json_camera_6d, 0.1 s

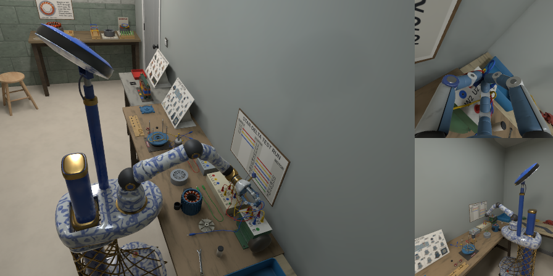R 263 342 1425, 61 64 -47, -70 16 -69, 4, tips 0 -13 146, 6 6 143, -5 7 143. Base. Camera 1302, 11 -80 -59
{"arm": {"position": [0.263, 0.342, 1.425], "rotation": [0.369, -0.749, -0.550, -0.703, 0.162, -0.692], "gripper": 0.004, "thumb": [0.000, -0.013, 0.146], "index": [0.006, 0.006, 0.143], "middle": [-0.005, 0.007, 0.143]}, "base": [0.000, 0.000, 0.000]}

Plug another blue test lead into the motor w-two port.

{"arm": {"position": [0.261, 0.344, 1.432], "rotation": [0.353, -0.759, -0.547, -0.708, 0.166, -0.687], "gripper": 0.000, "thumb": [0.000, 0.003, 0.137], "index": [-0.008, -0.005, 0.133], "middle": [0.009, -0.005, 0.132]}, "base": [0.000, 0.000, 0.000]}
